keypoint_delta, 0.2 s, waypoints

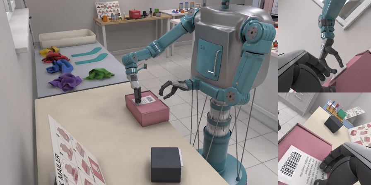R -27 626 1201, 5 100 0, 13 -1 -99, 26, tips 14 27 124, 21 68 126, 4 68 125. L 115 630 1244, -72 63 -29, 58 78 24, 24, tips 15 -28 124, 21 -66 125, 5 -66 125. Base. Camera 718, -1 44 90, 100 3 0

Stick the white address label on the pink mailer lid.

R527507509492500505493501496t501499500i500500500m499507503 L505534495511506502513517501t500500500i500500501m500500500 B500500500
